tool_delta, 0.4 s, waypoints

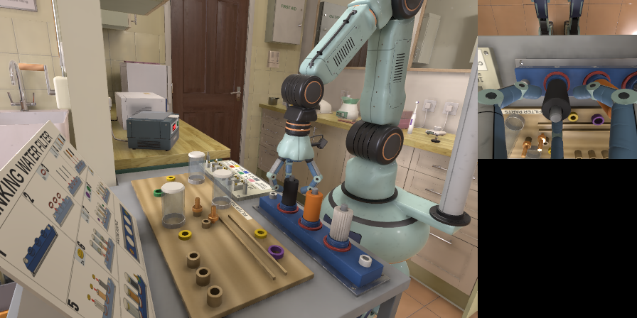R 153 286 647, 2 100 2, -3 2 -100, 52, tips 0 -34 135, 29 17 135, -30 17 135. Base. Camera 382, 2 31 95, 100 -6 0

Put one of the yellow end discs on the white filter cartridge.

R500500452500500501501t500500500i500500500m500500500 B500500500
